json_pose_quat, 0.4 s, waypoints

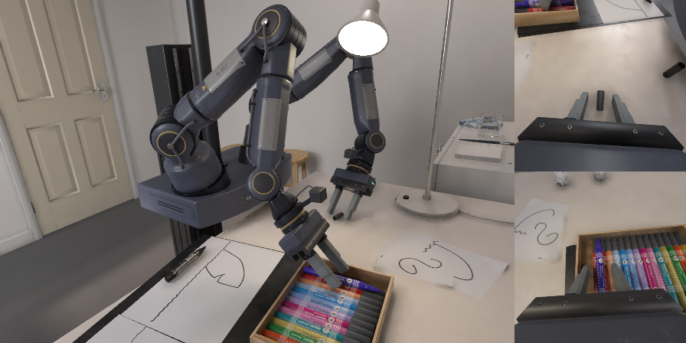R 502 -216 778, 68 8 -73, 11 -99 0, 40. L 387 59 757, -12 -66 -74, -98 17 0, 45. Camera 710 -701 1179, -59 74 -34, 80 60 -7
{"right": {"position": [0.502, -0.216, 0.778], "rotation": [0.020, -0.929, -0.053, -0.367], "gripper": 0.040}, "left": {"position": [0.387, 0.059, 0.757], "rotation": [0.275, 0.600, -0.715, 0.231], "gripper": 0.045}}

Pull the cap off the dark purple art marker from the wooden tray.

{"right": {"position": [0.480, -0.219, 0.840], "rotation": [0.020, -0.928, -0.053, -0.367]}, "left": {"position": [0.390, 0.079, 0.819]}}
